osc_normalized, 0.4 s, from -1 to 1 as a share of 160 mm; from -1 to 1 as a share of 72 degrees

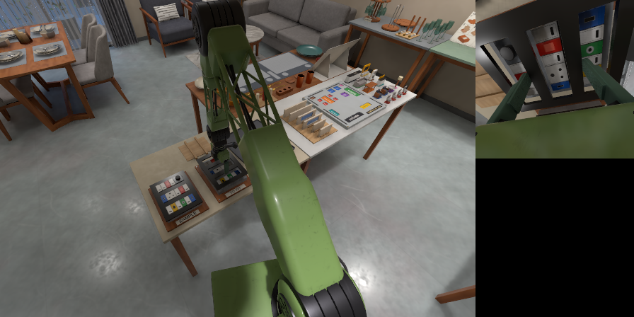R 759 132 85, 0 -1 -100, -92 -39 0, 96. Head -11 49. Camera 17 181 987, 65 -12 -75, -18 -98 0

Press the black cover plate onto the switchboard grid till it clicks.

[0.006, -0.004, -0.034, 0.000, 0.000, 0.000, -0.63, 0.000, 0.000]
